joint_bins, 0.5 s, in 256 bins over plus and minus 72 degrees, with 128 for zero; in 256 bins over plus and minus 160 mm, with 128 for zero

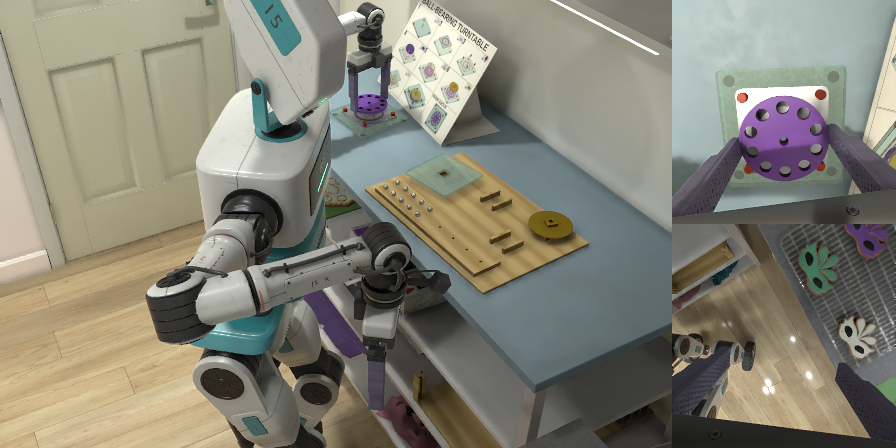R joints 6 110 11 119 116 -94 31, 323 -393 197, 0 0 -100, 0 -100 0, 128. L joints 99 117 -92 72 -95 94 -85, 131 751 57, 0 0 -100, 64 76 0, 104. Torso joints 360. Base. Camera 428 -1289 1194, -15 78 -61, 98 18 -2

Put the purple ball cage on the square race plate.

128 128 128 128 128 128 128 255 128 128 120 128 130 121 128 186 128 128 128 128
